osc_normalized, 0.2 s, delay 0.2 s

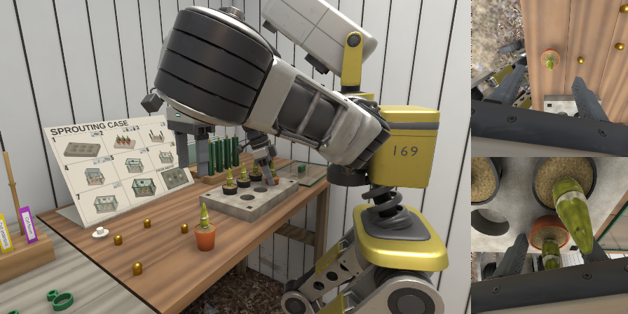R 254 -170 853, -34 -2 -94, 6 -100 0, 64. L 347 229 1005, 0 0 -100, 84 -54 0, 68. Base. Camera 93 696 1156, 31 -92 -25, -95 -32 -2

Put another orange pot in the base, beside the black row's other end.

[0.040, 0.003, 0.236, 0.000, 0.000, 0.000, -0.16, -0.021, -0.061, -0.158, 0.003, 0.001, -0.300, -0.32, 0.000, 0.000, 0.000]
